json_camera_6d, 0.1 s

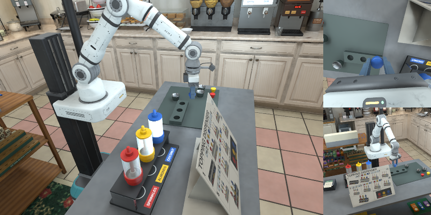R 155 -66 1021, 6 83 55, -5 55 -83, 34. Base. Camera 690, -6 -84 -54
{"arm": {"position": [0.155, -0.066, 1.021], "rotation": [0.997, -0.021, -0.076, -0.052, 0.552, -0.832], "gripper": 0.034}, "base": [0.000, 0.000, 0.000]}

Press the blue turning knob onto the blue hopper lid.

{"arm": {"position": [0.124, -0.064, 0.975], "rotation": [0.995, -0.007, -0.098, -0.078, 0.552, -0.830], "gripper": 0.021}, "base": [0.000, 0.000, 0.000]}
